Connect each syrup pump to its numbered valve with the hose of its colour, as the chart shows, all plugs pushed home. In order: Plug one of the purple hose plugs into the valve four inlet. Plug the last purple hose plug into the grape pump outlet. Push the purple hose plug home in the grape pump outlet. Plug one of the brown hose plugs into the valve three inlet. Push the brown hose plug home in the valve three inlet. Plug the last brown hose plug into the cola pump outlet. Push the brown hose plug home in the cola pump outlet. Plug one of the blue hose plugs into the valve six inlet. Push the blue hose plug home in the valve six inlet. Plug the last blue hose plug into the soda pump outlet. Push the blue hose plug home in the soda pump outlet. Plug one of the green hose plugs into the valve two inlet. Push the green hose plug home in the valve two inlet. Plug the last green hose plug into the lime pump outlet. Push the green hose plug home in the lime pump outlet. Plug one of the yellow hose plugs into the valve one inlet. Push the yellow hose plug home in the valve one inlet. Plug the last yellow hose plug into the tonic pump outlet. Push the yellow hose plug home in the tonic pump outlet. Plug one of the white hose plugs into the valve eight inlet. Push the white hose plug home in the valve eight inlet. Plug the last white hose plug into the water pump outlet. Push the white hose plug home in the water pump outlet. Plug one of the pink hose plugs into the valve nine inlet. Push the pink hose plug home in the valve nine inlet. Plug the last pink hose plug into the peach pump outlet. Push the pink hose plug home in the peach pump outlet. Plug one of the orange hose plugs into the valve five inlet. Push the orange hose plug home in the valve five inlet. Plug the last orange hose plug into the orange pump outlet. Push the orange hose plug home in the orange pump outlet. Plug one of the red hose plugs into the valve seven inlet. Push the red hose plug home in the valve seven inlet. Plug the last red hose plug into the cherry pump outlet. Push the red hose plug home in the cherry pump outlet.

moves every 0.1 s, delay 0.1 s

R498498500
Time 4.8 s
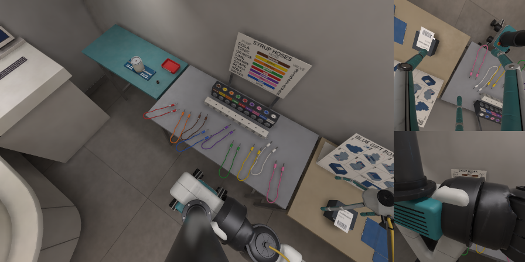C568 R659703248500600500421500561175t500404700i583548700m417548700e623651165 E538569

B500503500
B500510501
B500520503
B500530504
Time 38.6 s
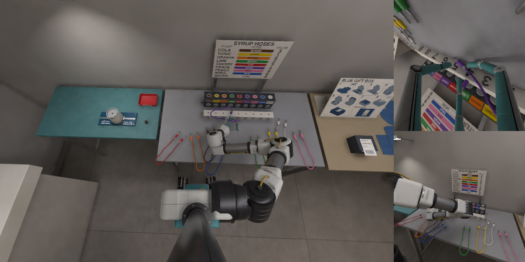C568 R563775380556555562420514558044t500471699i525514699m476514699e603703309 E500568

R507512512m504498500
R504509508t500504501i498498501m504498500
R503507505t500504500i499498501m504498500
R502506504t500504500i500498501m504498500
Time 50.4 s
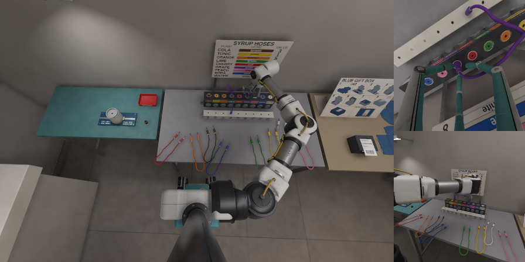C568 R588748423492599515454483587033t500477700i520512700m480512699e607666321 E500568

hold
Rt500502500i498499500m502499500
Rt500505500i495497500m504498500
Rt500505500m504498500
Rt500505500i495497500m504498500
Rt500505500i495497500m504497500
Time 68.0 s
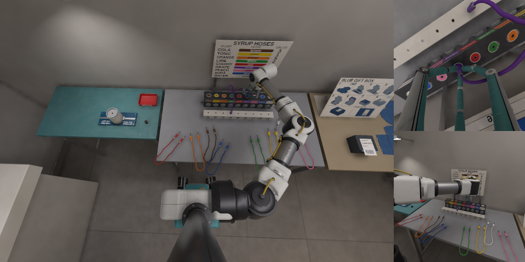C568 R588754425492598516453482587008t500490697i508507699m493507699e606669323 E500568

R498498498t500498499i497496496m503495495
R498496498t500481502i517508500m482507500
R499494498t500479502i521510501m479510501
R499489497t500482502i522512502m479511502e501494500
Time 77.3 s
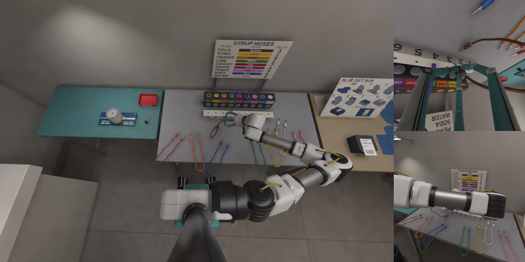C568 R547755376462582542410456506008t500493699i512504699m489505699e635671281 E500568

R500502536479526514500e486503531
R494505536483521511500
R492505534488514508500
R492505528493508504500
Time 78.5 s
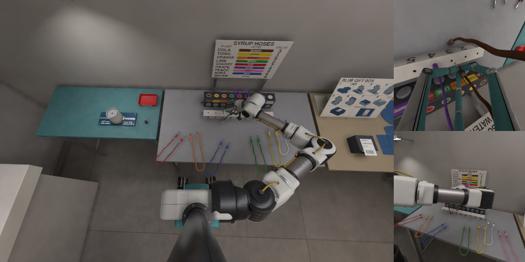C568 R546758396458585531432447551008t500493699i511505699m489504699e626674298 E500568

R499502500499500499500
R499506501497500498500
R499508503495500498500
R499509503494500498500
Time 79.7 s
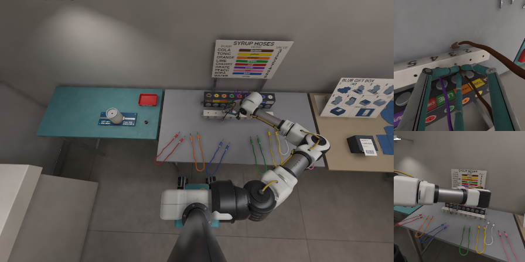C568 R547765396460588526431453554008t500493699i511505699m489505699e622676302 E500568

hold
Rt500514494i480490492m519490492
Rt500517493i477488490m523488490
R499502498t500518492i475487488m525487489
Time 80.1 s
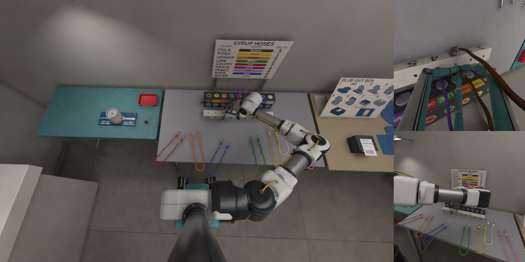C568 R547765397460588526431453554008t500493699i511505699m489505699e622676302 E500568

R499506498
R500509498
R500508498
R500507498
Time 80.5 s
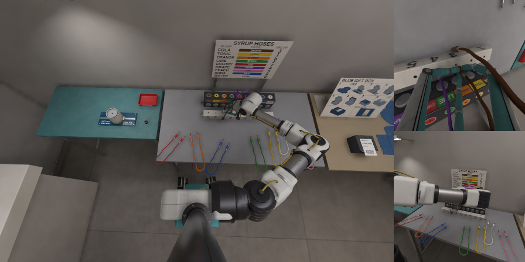C568 R547766397460588526431452554007t500495698i511506699m489506699e622676302 E500568

hold
hold
hold
hold
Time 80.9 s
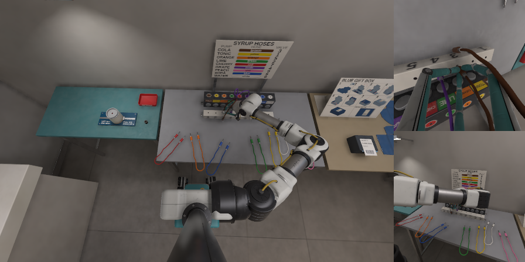C568 R547768397460588526431452554007t500496697i511506699m489506699e622677302 E500568

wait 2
R499500499t500514494i476487489m523487489
R498499500499500499500t500505498i485492494m514492494
R495497501495500492500t500492501i498500499m501500499
R492495503491500485500t500486502i505504500m495504500
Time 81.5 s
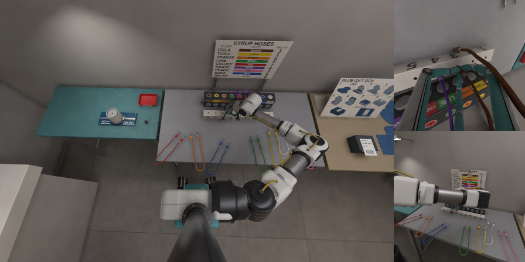C568 R547767397460588526431453554007t500495698i511506699m489506699e622677303 E500568

R489493505488499479500t500487502i505504500m494505501
R489492506487499477500t500493501i505504500e463488544
R492493504490500483500t500499500i502501500
R496494501495500490500m500499500
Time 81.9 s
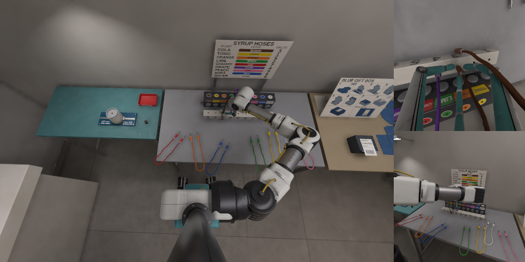C568 R545767397478596515423473558026t500480700i517509699m483510700e613675313 E500568

Ri499500500m501499500
hold
hold
hold
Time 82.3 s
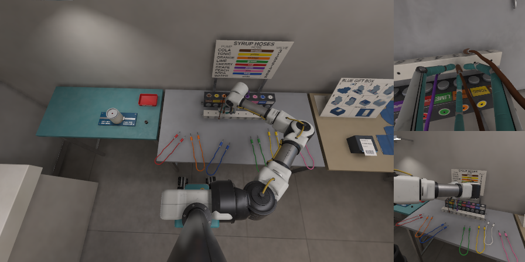C568 R546766398486598511421482559026t500481700i517510699m484509700e610674318 E500568

R499499499
hold
hold
Rt500504500i497498500m504498500
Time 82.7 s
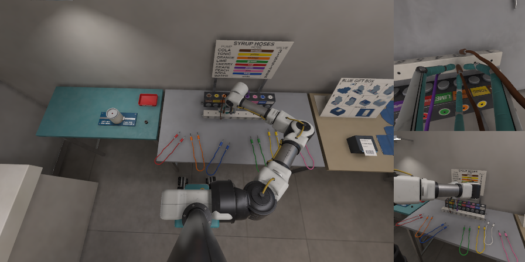C568 R546766398486598511421482559025t500481700i516510699m484509700e610674318 E500568

Rt500505500m505497500
Rt500505500i496498500m505497500
Rt500505500i496498500m505497500
Rt500505500i497498500m505497500
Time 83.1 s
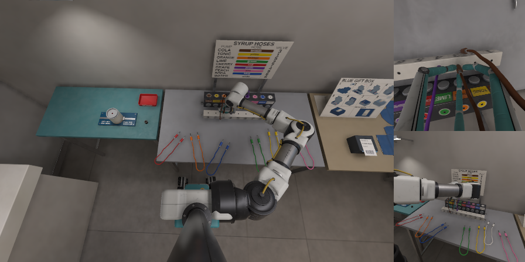C568 R546766398486598511421482559016t500486700i513508699m488506700e609674318 E500568

Rt500500499i501500500m501500499
Rt500511496i488493495m513492494
Rt500523491i473484488m528484486
R499499498t500533485i461477478m541476476
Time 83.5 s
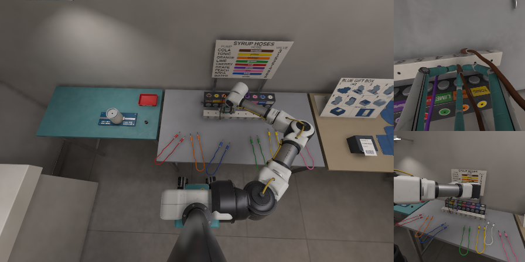C568 R546766397486598510421483559011t500488699i511507699m491506699e609674318 E500568

Rt500533485i461477478
hold
R499498499
hold
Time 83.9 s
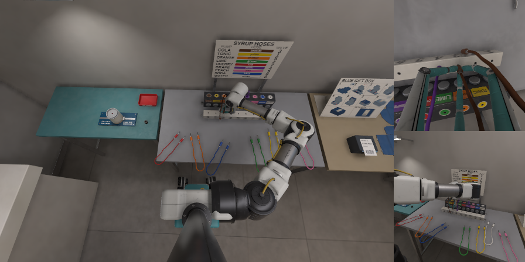C568 R546766397486598511421483559009t500490698i509507699m492506699e609674318 E500568

hold
R499499499
R499503499
R499507499
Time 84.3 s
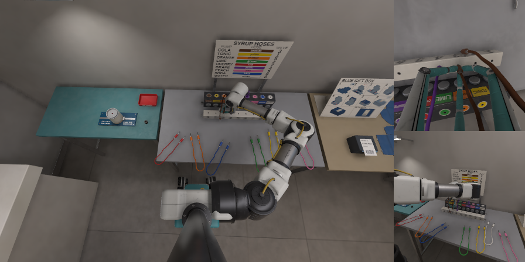C568 R546767397486598511421483559009t500490698i509507699m492506699e609674318 E500568

R499511498
R499515498
R500518498
R500520498
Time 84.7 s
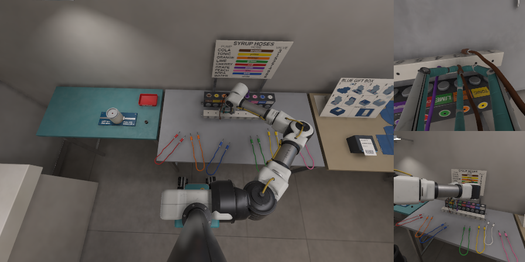C568 R546768399486598511421482559008t500491698i509508698m492507699e609675319 E500568

hold
hold
hold
R499504498
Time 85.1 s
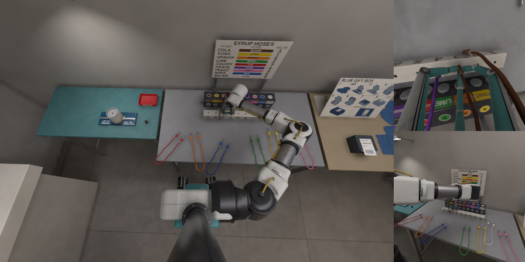C568 R546770399486598511421482559008t500491698i509508698m492507699e609676319 E500568

R499500499t500524490i470479483m531479482
R499498499t500503498i491492495m509493494
R499497499t500483501i513505500m486506500
R499495498t500478502i518508501m480510501
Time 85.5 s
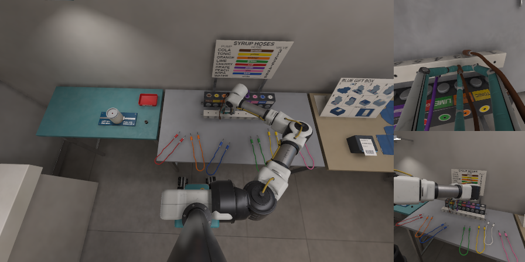C568 R546770398486598511421482559011t500488698i510507698m491506698e609676318 E500568

R500491498t500479502i520510502m478511502
R500484498t500492501i510505501m490505501
R501478497t500499500i502501500m499501500
R503469496t500502500
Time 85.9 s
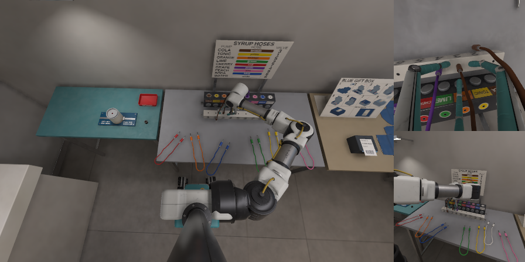C568 R546766397486598511421482559054t500467700i529517700m471517700e610674317 E500568

R505460494e511481495
R508450492502502500500i499500500e517477489
R510444487505504500500e523476482
R509445476512509501500
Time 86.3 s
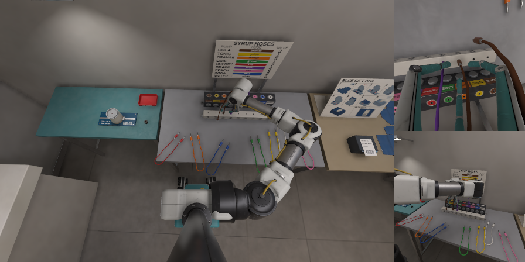C568 R549754396486598512422482559052t500468700i528516699m472516700e613669315 E500568

R505454465519513502500
R493481457524516503500
R480511454526517504500
R472535460525515506500
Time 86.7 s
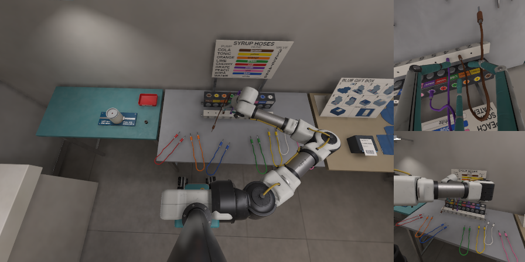C568 R549742386489592539433464565051t500468700i528516699m472516700e626667300 E500568

R470547468523513507500
R476548479518509506500
R484545488512506505500
R492537496507503503500
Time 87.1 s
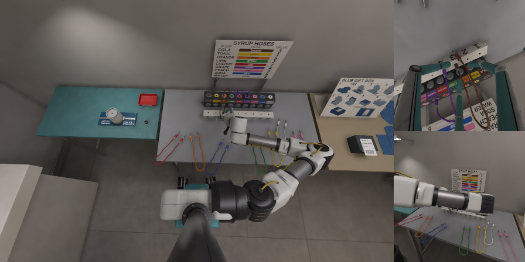C568 R542755379490581558444447564051t500468700i528516699m472516700e627679294 E500568

R496529500e497513496
R498518501
R499509500
hold
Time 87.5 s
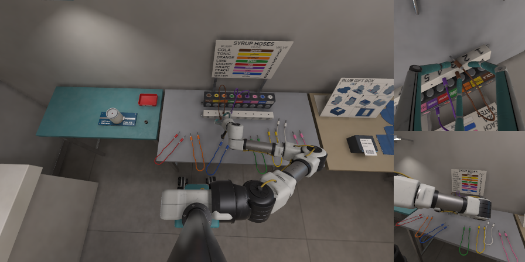C568 R541765380489578561446444563051t500468700i528516699m472516700e625686293 E500568

R499500499
hold
hold
hold
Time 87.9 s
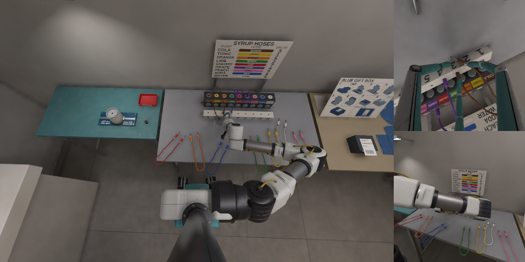C568 R541765380489578561446444563051t500468700i528516699m472516700e625686293 E500568

hold
hold
hold
R495499500499504497500
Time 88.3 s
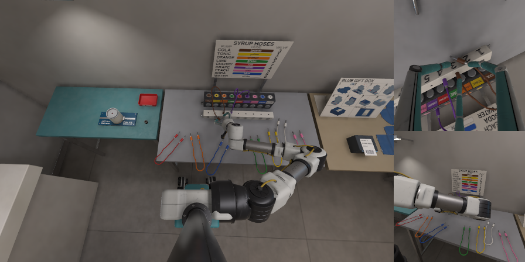C568 R541765380489578561446444563051t500468700i528516699m472516700e625686293 E500568

R491500501498507494500
R485502503496512490500
R483503505495516486500
R481503505495520483500
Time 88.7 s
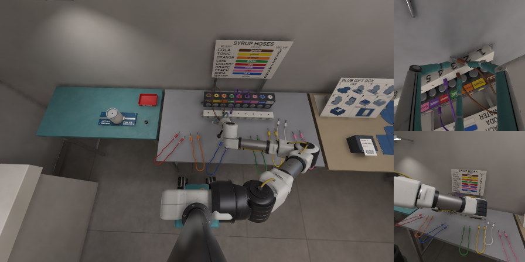C568 R538766381503581559449451570051t500468700i528516699m472516700e617691302 E500568

R479502506494523480500
R478503505494524478500
R478503505494524478500e421519547
R480503505496522479500
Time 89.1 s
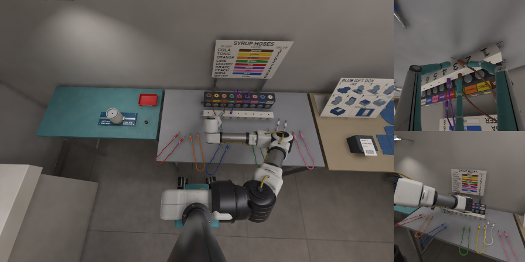C568 R535768382531581550458465584051t500468700i528516699m472516700e600697315 E500568

R483502504497519482500
R485502503498515486500
R488501502499511490500
R492501501499507494500
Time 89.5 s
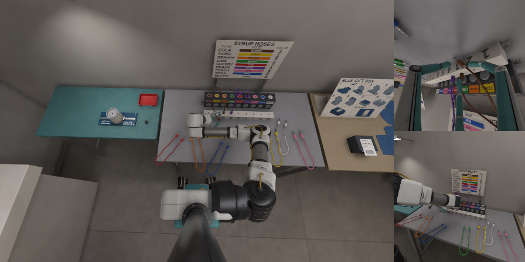C568 R532769383558573537472476593051t500468700i528516699m472516700e575703326 E500568

hold
hold
hold
hold
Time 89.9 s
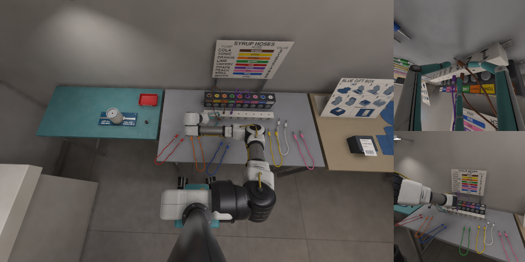C568 R531769383561572534474477594051t500468700i528516699m472516700e572703327 E500568

R505508504499500499500t500505500i496497500m505497500
R511517509499501497500
R514521511t500505500i496497500m505497500
R512519511499501498500t500505500i496498500m505497500
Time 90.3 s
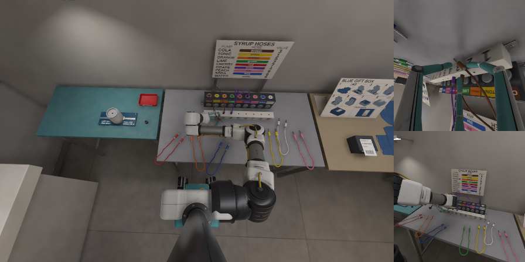C568 R534772385562571533475478594042t500473700i524514699m477514700e572704327 E500568

R509513508t500505500i496498500m505497500
R506509506t500505500i496498500m505497500
R503505503t500505500i496498500m505497500
R502504502t500505500i496499500m501500500
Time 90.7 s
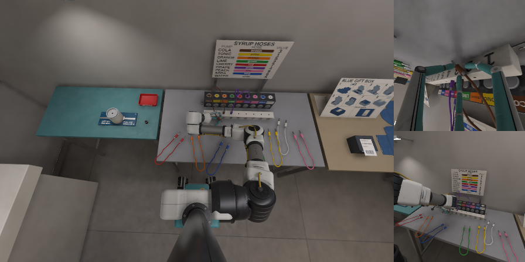C568 R536777388563570532475479594031t500479700i520510699m480511700e571705326 E500568

Rt500505500i495499500
Rt500505500i495499500
R502503501t500505500i496499501m502501500
Rt500505500i496499501m502501500
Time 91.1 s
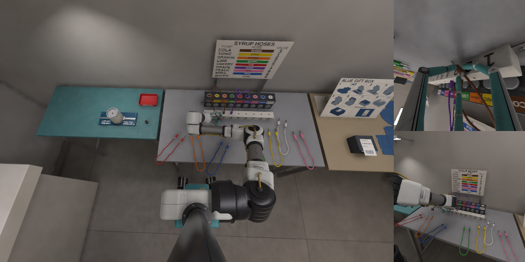C568 R537777388563570533474479594024t500486700i514507699m478511700e571705326 E500568

Rt500501500i495499500
Rt500499500i494498500m502501500
Ri494498500
Ri495498500m502501500
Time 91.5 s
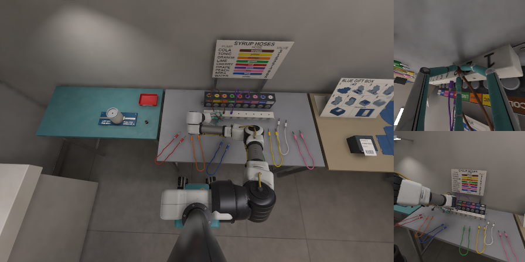C568 R537778389563570533475479594020t500487700i509504700m476512700e571705326 E500568

R501501499i494497500
Rt500506498i494497497m508497498
Rt500509497i492496496m511495497
R500500499m511495497
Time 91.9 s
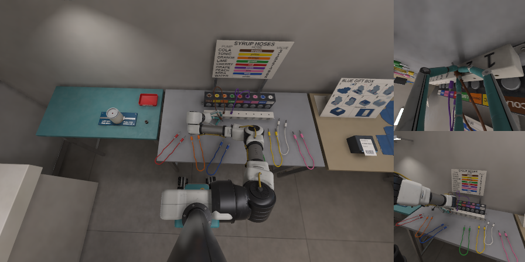C568 R537778389563570533475479594013t500490699i501501698m476512699e571705326 E500568

R498499497i497497498
R497496496t500503499
R496489497e501494504
R495481499i496496498m509496498e502491506
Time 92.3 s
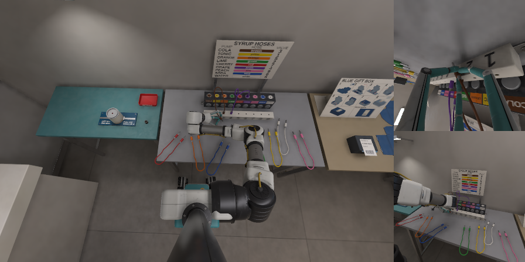C568 R537777388563570532475479594010t500492698i501502698m479511699e571705326 E500568

R495471503500499501500t500505498i494496497m509496498e505486507
R495462503500499503500t500507497i492495496m510494497e509484507
R494451501500497505500t500508497i491495496m511494497e516477508
R493441498500496507500e522463512
